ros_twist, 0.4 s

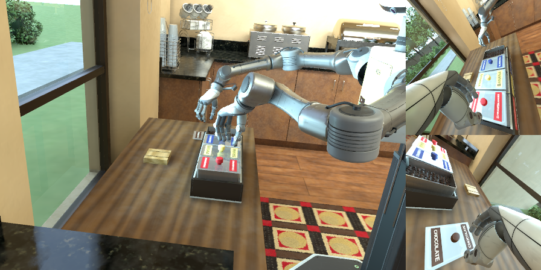R 716 -443 92, -1 0 -100, 66 75 0, 41, tips 14 22 133, 25 78 135, 6 80 135, -11 79 131. L 589 149 228, 1 0 -100, -62 78 -1, 31, tips 15 -27 134, 25 -75 135, 6 -74 136, -12 -75 131. Base. Camera 590 1233 660, 8 -93 -37, -99 -11 7

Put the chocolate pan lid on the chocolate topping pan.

right_twist: {linear: {x: 0.000, y: 0.000, z: -0.001}, angular: {x: 0.00, y: -0.01, z: -0.02}}
right_gripper: {position: 0.016}
right_thumb: {thumb_x: 0.006, thumb_y: 0.040, thumb_z: -0.008}
right_index: {index_x: -0.001, index_y: -0.017, index_z: -0.003}
right_middle: {middle_x: 0.000, middle_y: -0.010, middle_z: -0.001}
right_ring: {ring_x: 0.000, ring_y: 0.000, ring_z: 0.000}
left_twist: {linear: {x: -0.017, y: 0.071, z: 0.022}, angular: {x: 0.01, y: 0.02, z: -0.30}}
left_gripper: {position: 0.032}
left_thumb: {thumb_x: 0.000, thumb_y: 0.000, thumb_z: 0.000}
left_index: {index_x: 0.000, index_y: 0.000, index_z: 0.000}
left_middle: {middle_x: 0.000, middle_y: 0.000, middle_z: 0.000}
left_ring: {ring_x: 0.000, ring_y: 0.000, ring_z: 0.000}
cmd_vel: {linear: {x: 0.000, y: 0.000}, angular: {z: 0.000}}
